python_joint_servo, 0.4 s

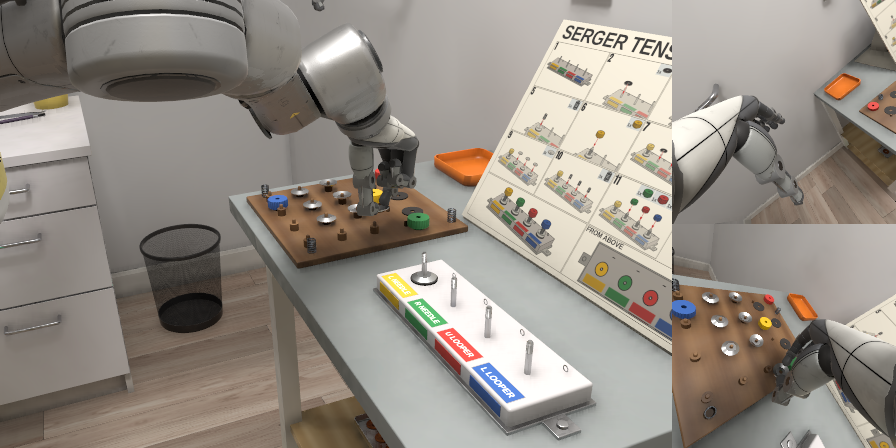R joints 96 65 -101 123 65 -36 48, 618 -114 873, 0 0 -100, 72 70 0, 8, tips 17 34 122, 18 68 124, 7 48 69, -11 45 62. L joints 62 77 -23 123 79 -98 55, 584 339 1087, 0 0 -100, -100 0 0, 104, tips 9 10 133, 25 -112 135, 6 -113 135, -11 -113 131. Torso joints 572. Base. Camera 381 -900 1222, 20 89 -41, 97 -24 -4
right.servo_j([1.668, 1.140, -1.756, 2.142, 1.132, -0.629, 0.840])
right.gripper.move(0.008)
right.move_thumb(0.017, 0.034, 0.122)
right.move_index(0.018, 0.068, 0.124)
right.move_middle(0.007, 0.048, 0.069)
right.move_ring(-0.011, 0.045, 0.062)
left.servo_j([1.082, 1.347, -0.405, 2.151, 1.371, -1.709, 0.959])
left.gripper.move(0.104)
left.move_thumb(0.009, 0.010, 0.133)
left.move_index(0.025, -0.112, 0.135)
left.move_middle(0.006, -0.113, 0.135)
left.move_ring(-0.011, -0.113, 0.131)
torso.move(0.572)
base.move(0.000, 0.000, 0.000)

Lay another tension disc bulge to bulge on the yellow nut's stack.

right.servo_j([1.761, 1.321, -1.819, 2.120, 1.478, -0.573, 0.433])
right.gripper.move(0.000)
right.move_thumb(0.017, 0.037, 0.121)
right.move_index(0.019, 0.065, 0.122)
left.servo_j([1.082, 1.346, -0.405, 2.149, 1.370, -1.710, 0.958])
